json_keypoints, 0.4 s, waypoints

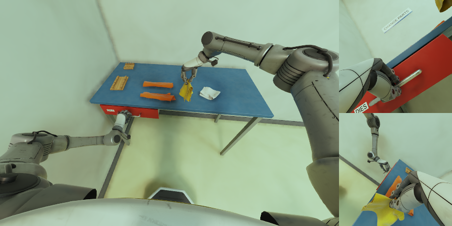R 734 -37 325, 0 2 -100, -1 100 2, 0, tips 17 41 135, 25 54 136, 6 54 136, -12 52 131. L 646 379 47, 78 -1 -62, -62 0 -78, 2, tips 17 -41 134, 26 -58 136, 7 -59 135, -12 -61 132. Base. Head 6 50. Camera 134 10 739, 63 7 -77, 11 -99 0
{"right": {"points": [734.5, -39.2, 444.8, 734.4, -47.0, 324.6, 734.2, -27.0, 325.0], "thumb": [16.8, 40.8, 135.1], "index": [25.1, 54.1, 135.6], "middle": [6.4, 53.9, 136.0], "ring": [-11.6, 51.6, 130.9]}, "left": {"points": [552.2, 379.9, 121.4, 639.3, 378.5, 38.2, 652.8, 378.6, 55.1], "thumb": [17.0, -40.8, 133.7], "index": [25.6, -58.2, 135.7], "middle": [6.5, -59.1, 135.1], "ring": [-11.7, -61.2, 131.7]}, "base": [0.0, 0.0, 0.000], "head": [0.106, 0.874]}

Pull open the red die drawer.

{"right": {"points": [734.8, -39.1, 444.8, 734.7, -46.9, 324.6, 734.6, -26.9, 325.0], "thumb": [19.1, 61.3, 127.9], "index": [22.6, 42.5, 130.9], "middle": [6.0, 47.2, 132.9], "ring": [-11.6, 51.4, 130.8]}, "left": {"points": [551.2, 379.9, 122.1, 638.8, 378.5, 39.5, 651.3, 378.6, 55.1], "thumb": [22.8, -82.9, 110.0], "index": [19.2, -32.2, 121.2], "middle": [6.0, -46.3, 128.9], "ring": [-10.8, -52.2, 127.7]}, "base": [0.2, 0.0, 0.000], "head": [0.107, 0.874]}
